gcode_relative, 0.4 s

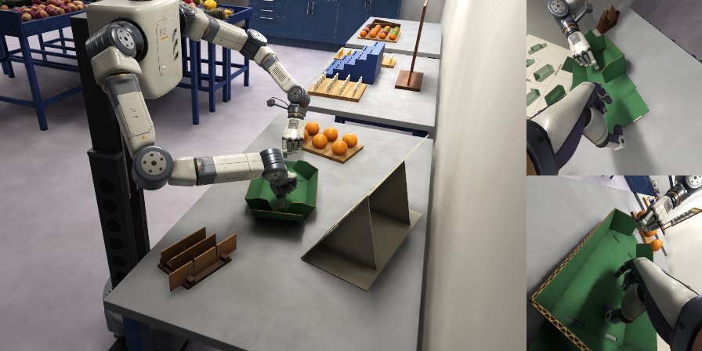R 529 -113 863, 22 5 -97, -8 100 3, 40, tips 12 11 119, 15 89 122, 6 44 74, -10 40 66, -22 39 60. L 493 162 885, 0 -6 -100, -3 100 -6, 30, tips 16 -16 107, 16 -78 107, 6 -44 74, -10 -40 66, -22 -39 60. Base. Camera 700 -1262 1624, -17 85 -50, 97 22 4

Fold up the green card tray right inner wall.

T1 G91 G1 X0.0 Y0.0 Z0.0 A0.0 B0.0 C0.0 S42.8
T1 M100 (thumb) -1.7 -0.4 -0.7
T2 G91 G1 X-0.4 Y0.2 Z-5.6 A0.0 B0.0 C0.0 S30.7
